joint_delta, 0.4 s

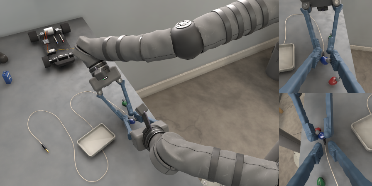R joints 77 7 109 49 40 157 154, 548 -369 27, -14 76 -63, 97 -2 -24, 13. L joints 62 -14 -76 40 126 -53 123, 547 -334 44, -9 -86 -50, -99 10 0, 21. Camera 801 93 711, -37 -56 -74, -85 53 2

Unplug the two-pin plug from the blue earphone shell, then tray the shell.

R501486498516502499498500 L500500500500500500500491
